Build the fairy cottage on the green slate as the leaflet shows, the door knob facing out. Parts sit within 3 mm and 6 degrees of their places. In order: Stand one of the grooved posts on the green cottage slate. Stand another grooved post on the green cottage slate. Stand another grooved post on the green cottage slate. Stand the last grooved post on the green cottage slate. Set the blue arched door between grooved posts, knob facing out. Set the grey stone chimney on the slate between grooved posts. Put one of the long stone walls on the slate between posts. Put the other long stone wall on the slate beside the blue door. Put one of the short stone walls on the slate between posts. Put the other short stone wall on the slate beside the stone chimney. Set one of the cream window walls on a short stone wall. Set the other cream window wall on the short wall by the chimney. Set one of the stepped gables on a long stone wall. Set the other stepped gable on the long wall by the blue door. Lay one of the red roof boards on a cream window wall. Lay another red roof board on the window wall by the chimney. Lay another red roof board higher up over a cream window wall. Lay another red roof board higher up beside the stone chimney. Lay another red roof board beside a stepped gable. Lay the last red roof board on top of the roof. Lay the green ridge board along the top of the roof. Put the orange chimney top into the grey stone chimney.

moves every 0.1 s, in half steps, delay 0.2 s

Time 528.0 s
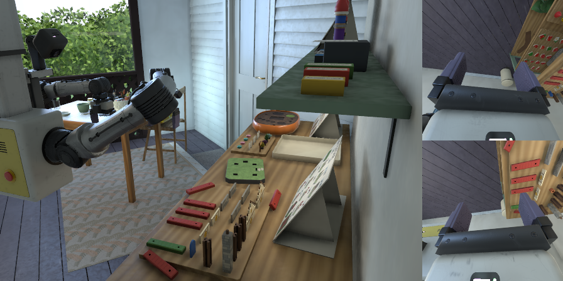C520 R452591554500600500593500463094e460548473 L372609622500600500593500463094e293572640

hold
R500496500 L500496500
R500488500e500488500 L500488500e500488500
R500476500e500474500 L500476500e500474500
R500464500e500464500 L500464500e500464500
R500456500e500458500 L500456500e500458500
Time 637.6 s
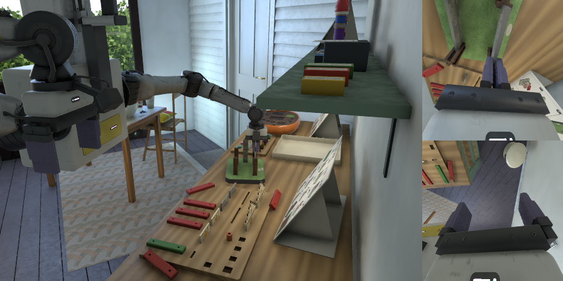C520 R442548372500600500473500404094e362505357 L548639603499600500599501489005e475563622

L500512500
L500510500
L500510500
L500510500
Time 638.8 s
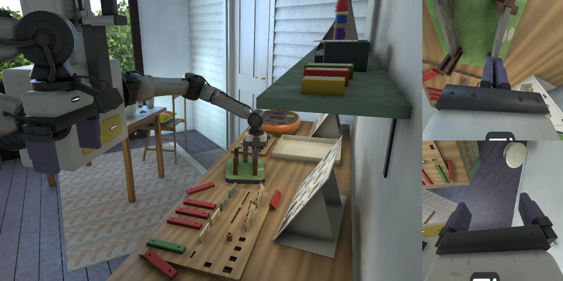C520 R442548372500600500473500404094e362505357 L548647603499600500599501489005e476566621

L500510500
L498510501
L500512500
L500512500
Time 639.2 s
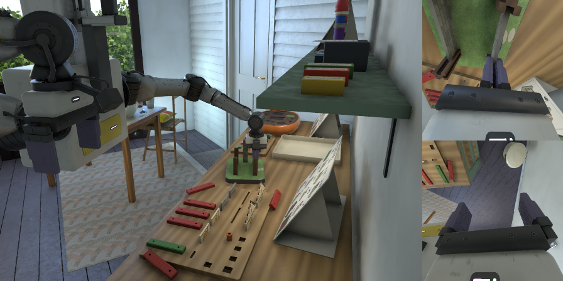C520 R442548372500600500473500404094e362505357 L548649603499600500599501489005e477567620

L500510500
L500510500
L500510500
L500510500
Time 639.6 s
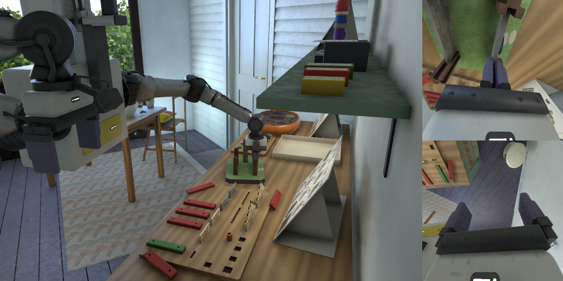C520 R442548372500600500473500404094e362505357 L548651603499600500599501489005e477568619

L500510500
L500508500
hold
hold
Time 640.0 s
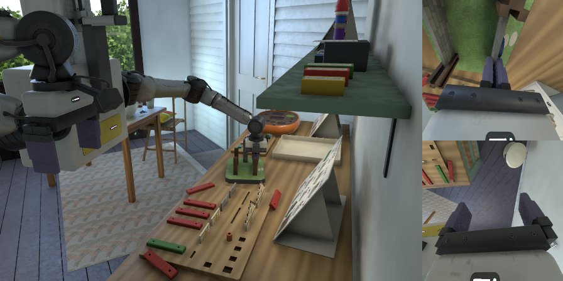C520 R442548372500600500473500404094e362505357 L548653603499600500599501489005e478569619

hold
L500500500500500500510
L500500500500500500509
hold
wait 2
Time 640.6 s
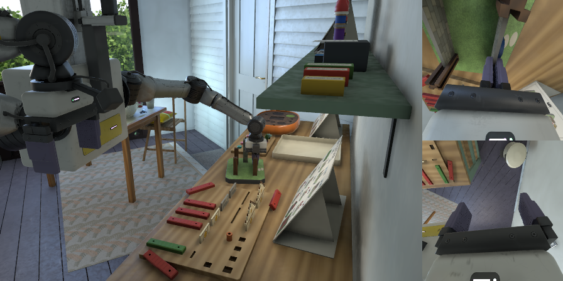C520 R442548372500600500473500404094e362505357 L548653603499600500599501489015e478569619

hold
hold
hold
L500490500
L500478500
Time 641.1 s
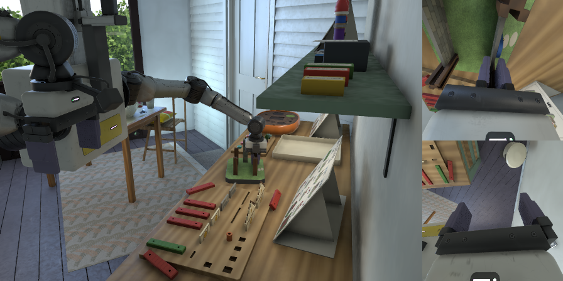C520 R442548372500600500473500404094e362505357 L548653603499600500599501489014e478569619

L503458501501500497500
L501444497
L488442482500502500500
L476454461498506501514
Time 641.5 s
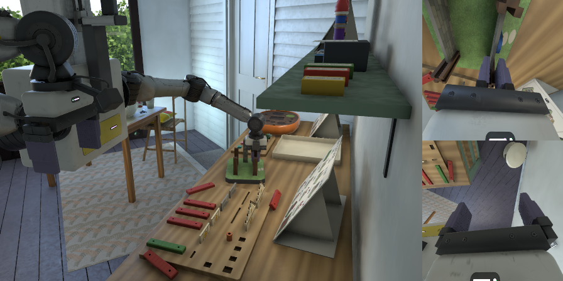C520 R442548372500600500473500404094e362505357 L548647603500600500599500489014e476565621

L464480440500510500500e488484511
L454504425500512500500e492494506
L449514414498512501500e498500501
L445520412498514501500
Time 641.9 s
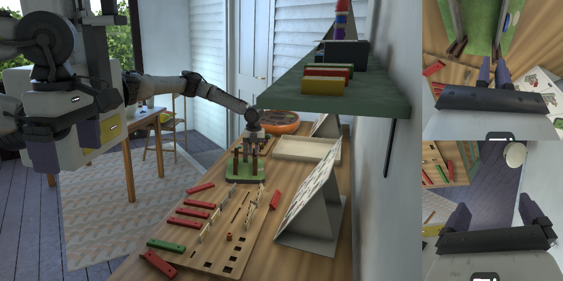C520 R442548372500600500473500404094e362505357 L542639593501600500599499484014e472562624

L448520412500514500500
L448522412500514500500
L448522412500514500500
L448524417501512502500
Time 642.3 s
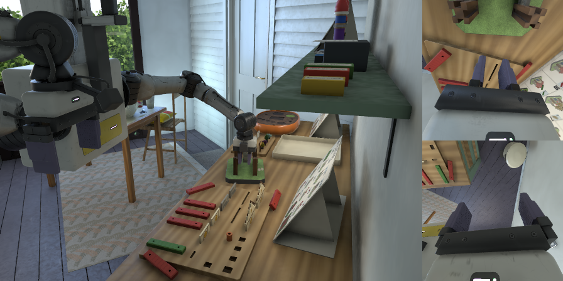C520 R442548372500600500473500404094e362505357 L530643574501600500597499474028e474564623

L457528430498510501500
L467534445498508501500e525518476
L480534467500506500500e519512482
L494528487
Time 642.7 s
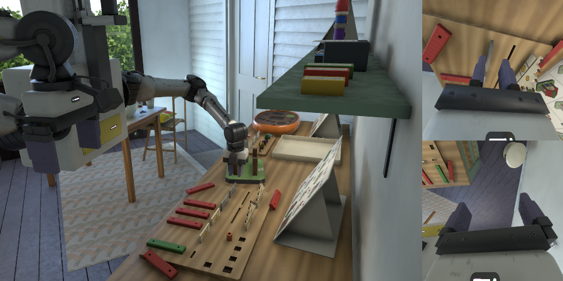C520 R442548372500600500473500404094e362505357 L520649557500600500594500465028e479569618

L499518498
L500508500
hold
L498502501
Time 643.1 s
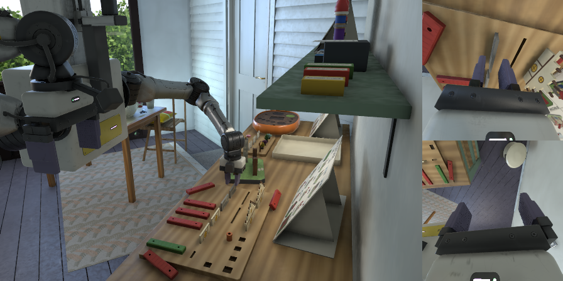C520 R442548372500600500473500404094e362505357 L519654554500600500593500464028e481570616

hold
L500500500
hold
hold
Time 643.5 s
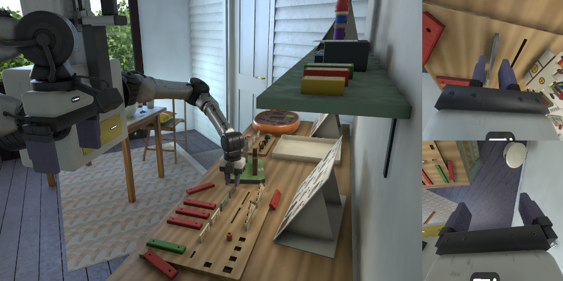C520 R442548372500600500473500404094e362505357 L518655554500600500593500464028e481570616

L500510500
L501520502
L501528502
L501532502
L500524500
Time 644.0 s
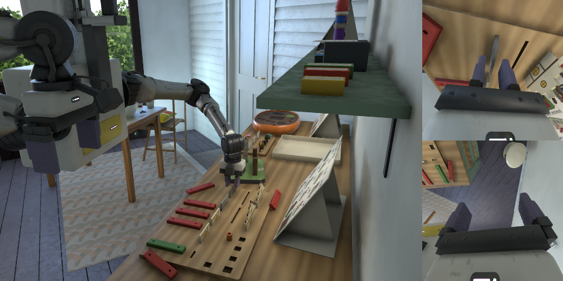C520 R442548372500600500473500404094e362506357 L519659554500600500593500464028e481572615

L500512500
hold
hold
L500500500500500500472
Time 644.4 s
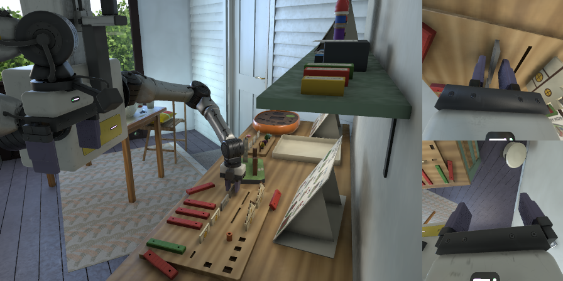C520 R442548372500600500473500404094e362505357 L519662554500600500593500464028e482574614

hold
hold
hold
hold
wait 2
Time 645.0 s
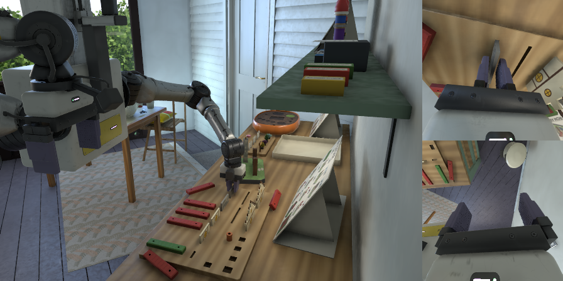C520 R442548372500600500473500404094e362506357 L519662554500600500593500464006e482574614

hold
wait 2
L500488500
L500476500
L500460500
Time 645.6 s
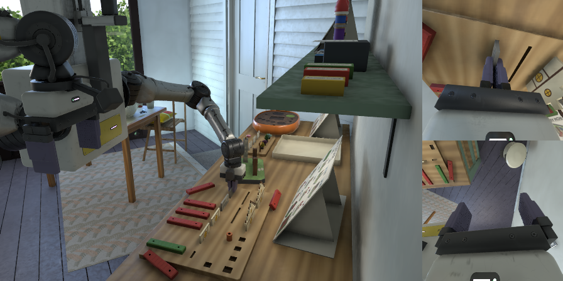C520 R442548372500600500473500404094e362506357 L519662554500600500593500464005e482573614

L501450502
L505450511500510500500
L507456522498520501500
L512466533499528503500
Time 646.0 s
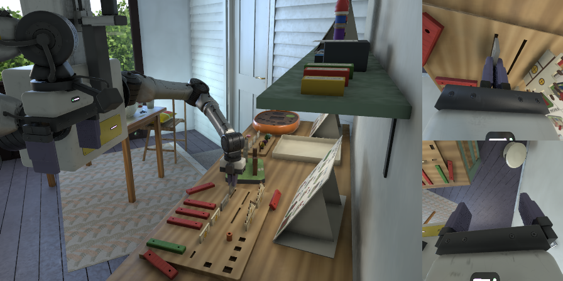C520 R442548372500600500473500404094e362506357 L519651555501600500592499461005e479569617

L516474538500532500500
L517478539500536500500
L516478542500536500500
L516478542500536500500
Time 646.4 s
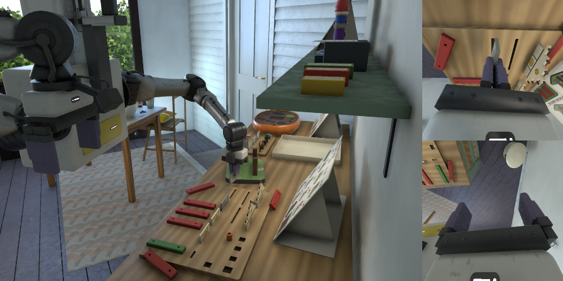C520 R442548372500600500473500404094e362506357 L522645563500600500580500440005e475565622

L516478542502536499500e485482513
L518478541502536499500e486480512
L518478541500536500500
L516478542500536500500
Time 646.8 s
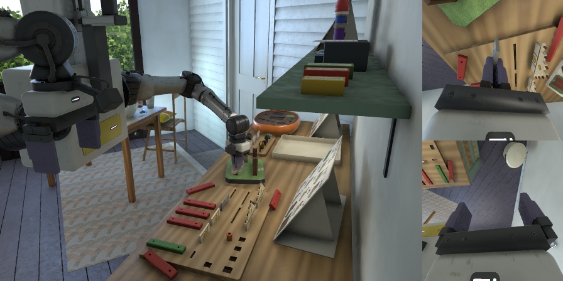C520 R442548372500600500473500404094e362505357 L525640571500600500563500423005e472561625

L516478542500538500500
L518478541500538500500
L518478541500536500500
L516480542500536500500
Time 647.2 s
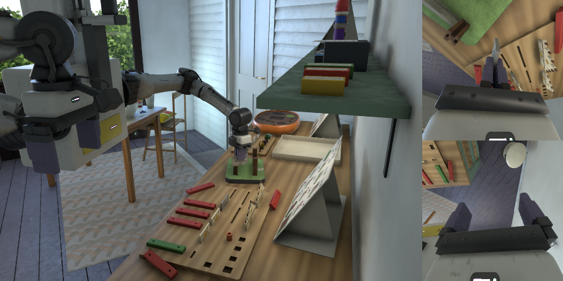C520 R442548372500600500473500404094e362505357 L529636580500600500539500408005e468559627

L515480540500536500500
L515482540500536500500
L515484540502536499500
L514496534502532499500
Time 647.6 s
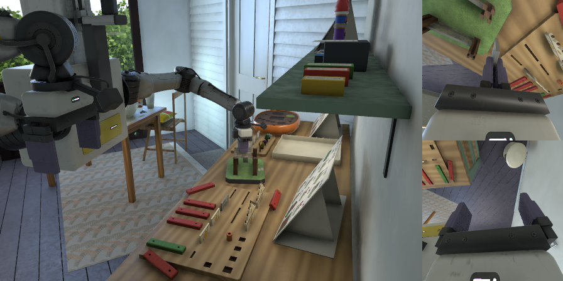C520 R442548372500600500473500404094e362505357 L533631589500600499512499401005e466558629

L514508527500524500500
L508518516500514500500
L502522506500506500500
L498518501
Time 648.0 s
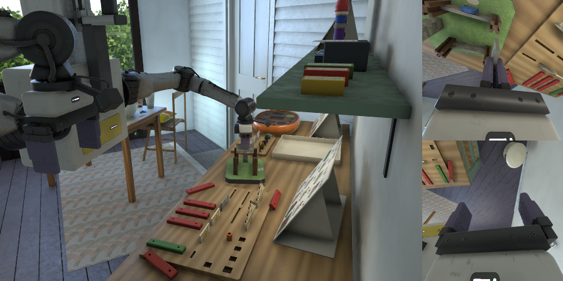C520 R442548372500600500473500404094e362505357 L536631596500600500491500400005e465558629

L500510500
hold
hold
L500500500
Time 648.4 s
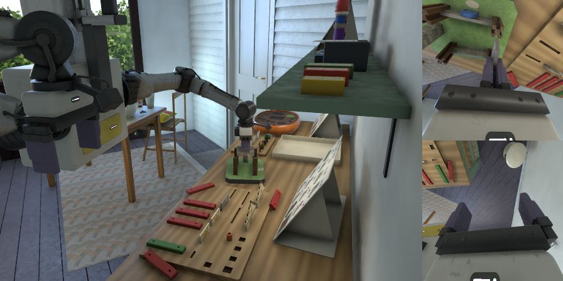C520 R442548372500600500473500404094e362505357 L536634597500600500490500401005e466559628

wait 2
L500502500500502500500
L500506500
L500508500500502500500
L500510500
L501510502
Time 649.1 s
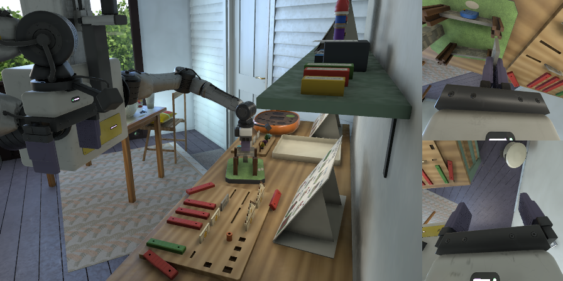C520 R442548372500600500473500404094e362505357 L536635597500600500488500401005e466559628

L501510502
L500510500
L500512500
L500512500
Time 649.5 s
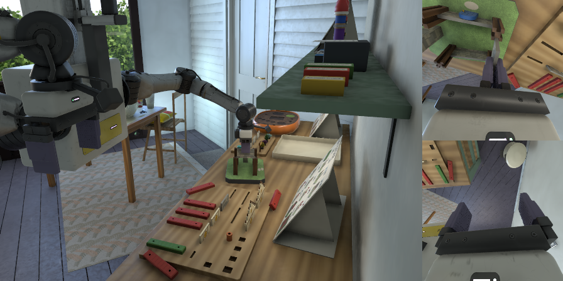C520 R442548372500600500473500404094e362505357 L536637597500600500488500401005e467560628

L500510500
L500510500
L500510500
L499510498
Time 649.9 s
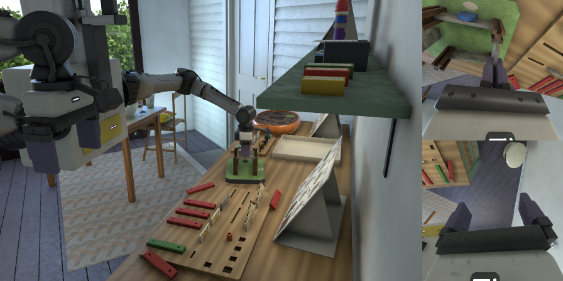C520 R442548372500600500473500404094e362505357 L536640597500600500488500401005e467560627

L500510500
L500512500
L500512500
L500510500
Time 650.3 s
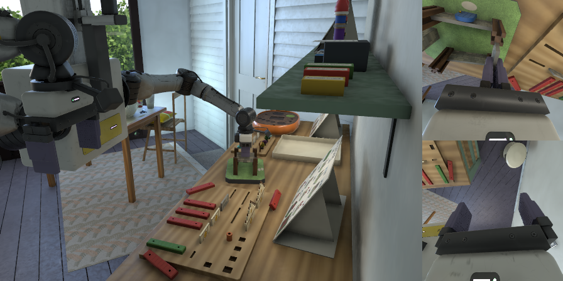C520 R442548372500600500473500404094e362505357 L536642597500600500488500401005e468561627

L500510500
L500510500
L500510500
L500510500
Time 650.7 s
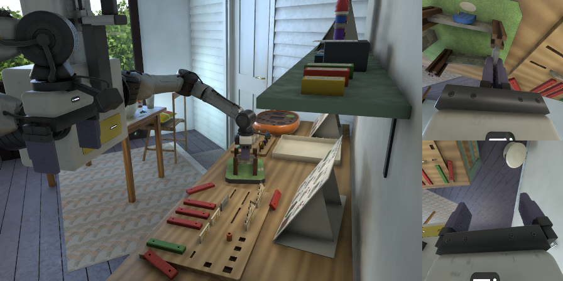C520 R442548372500600500473500404094e362505357 L536645597500600500488500401005e469562626

L500510500
L500512500
L500512500
L500510500
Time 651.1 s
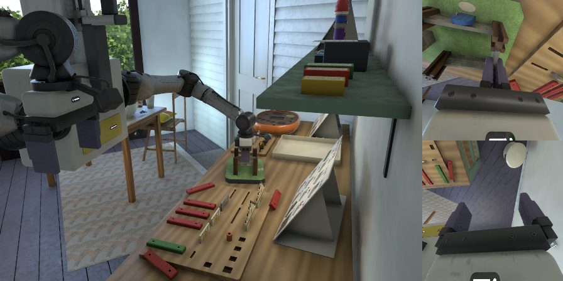C520 R442548372500600500473500404094e362505357 L536647597500600500488500401005e469563626

L500510500
L500510500
L500510500e505500497
L500510500e505500497
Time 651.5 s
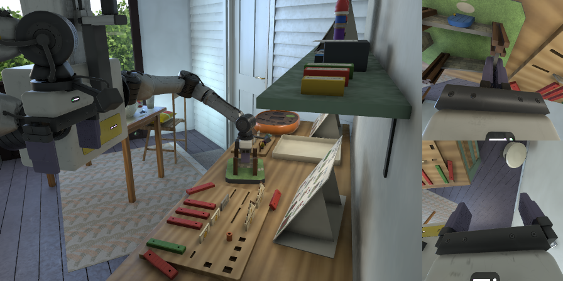C520 R442548372500600500473500404094e362505357 L536650597500600500488500401005e470564625

L500510500e505502497
L500512500e503500498
L500512500
L500510500
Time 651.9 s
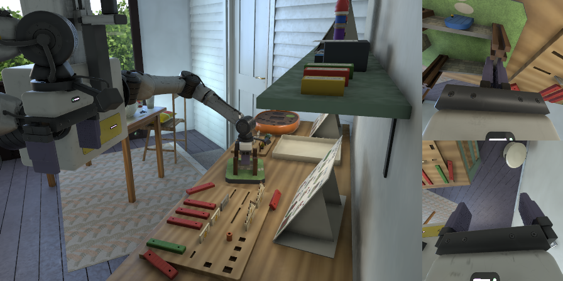C520 R442548372500600500473500404094e362505357 L536652597500600500488500401005e471564625

L500510500
L500510500
L500510500
L500512500
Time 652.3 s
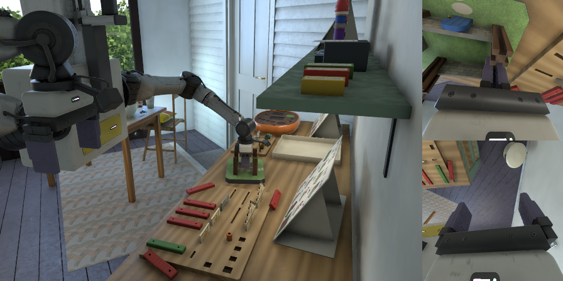C520 R442548372500600500473500404094e362505357 L536654597500600500488500401005e472565624

L500512500
L500510500
L500508500
L500506500
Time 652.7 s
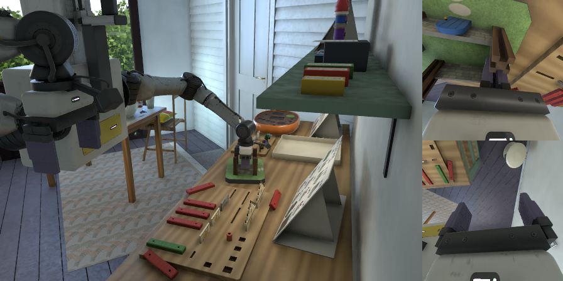C520 R442548372500600500473500404094e362505357 L536657597500600500488500401005e473566623

hold
hold
L500500500500500500511
hold
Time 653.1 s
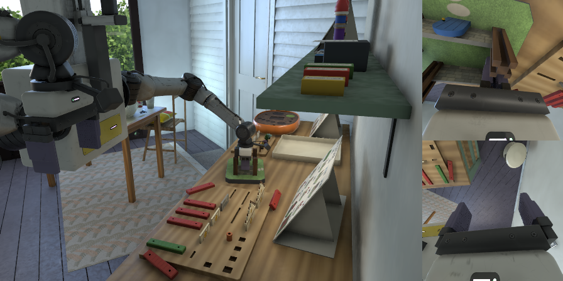C520 R442548372500600500473500404094e362505357 L536658597500600500488500401005e473566623

hold
hold
hold
hold
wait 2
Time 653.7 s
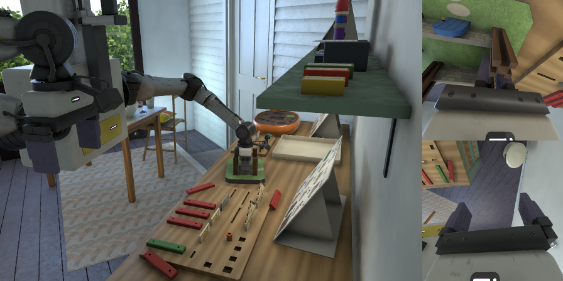C520 R442548372500600500473500404094e362505357 L536658597500600500488500401016e473566623

L500490500
L500476500
L501454502
L499438498500498500500
L493434486501490502500
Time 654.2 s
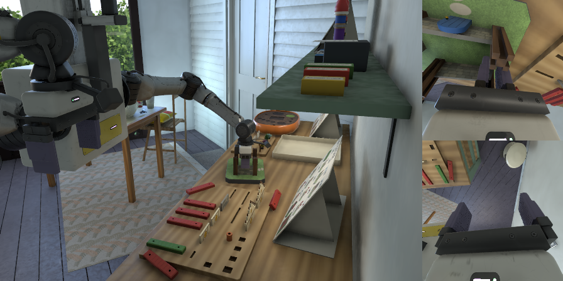C520 R442548372500600500473500404094e362505357 L536652597500600500488500401016e471564625

L488440467501482502512
L481464450500474500500
L477490441500466500500
L473506436498464501500
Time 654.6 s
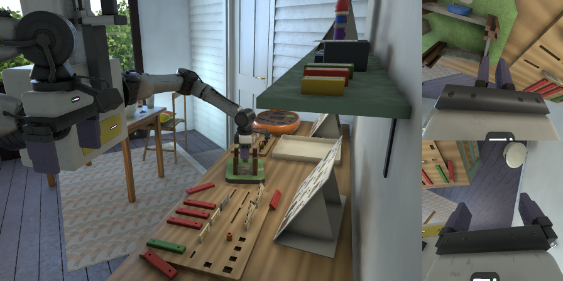C520 R442548372500600500473500404094e362505357 L533640590500600500501500400016e468560627

L475510435500464500500
L473510436500464500500
L475510435500464500500e522504485
L475510438500464500500
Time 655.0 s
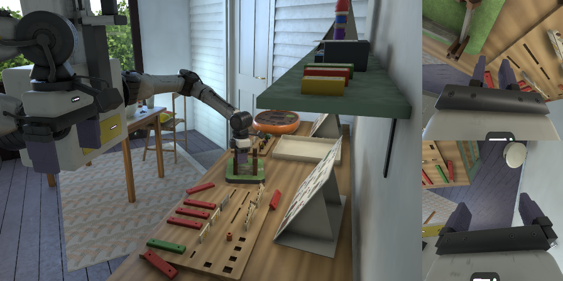C520 R442548372500600500473500404094e362505357 L528642576500600500528500404028e471562625

L475508435498462501500
L473510436498462501500
L473510436500464500500
L473510436500464500500
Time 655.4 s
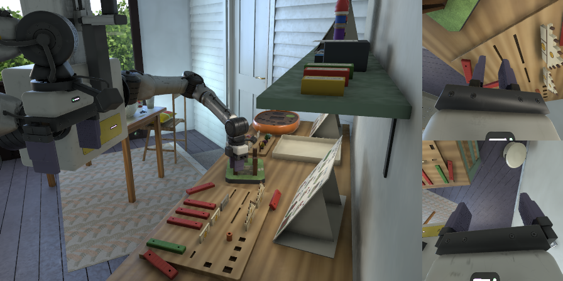C520 R442548372500600500473500404094e362505357 L522644562500600500554500416028e476564621

L475510435500464500500
L475510435500464500500e534514468
L473510436500462500500
L475508438500462500500
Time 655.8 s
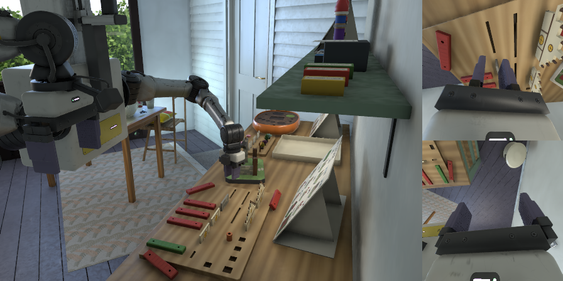C520 R442548372500600500473500404094e362505357 L516646548500600500575500434028e482568615

L475510438500464500500
L478516442500468500500
L482524452500474500500
L488528472500484500500
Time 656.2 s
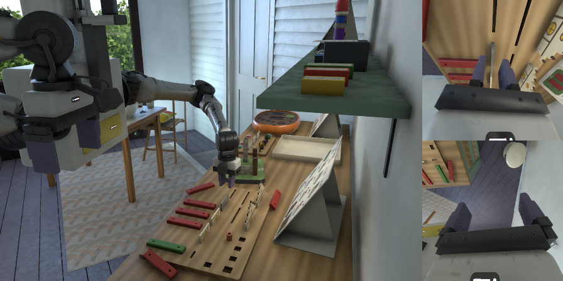C520 R442548372500600500473500404094e362505357 L511649534500600500590500456028e489574607

L494530487498492501500
L498522497
L500510500
L500502500
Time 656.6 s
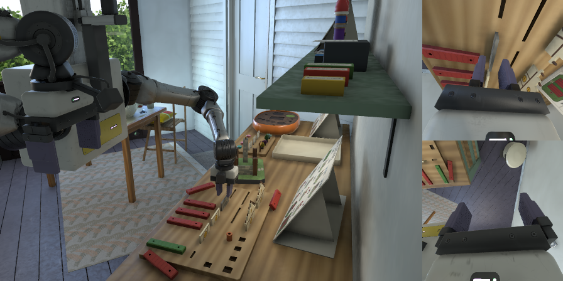C520 R442548372500600500473500404094e362505357 L509654530500600500593500464028e490578604

hold
L500500500
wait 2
L501510502
L501522502
L500530500
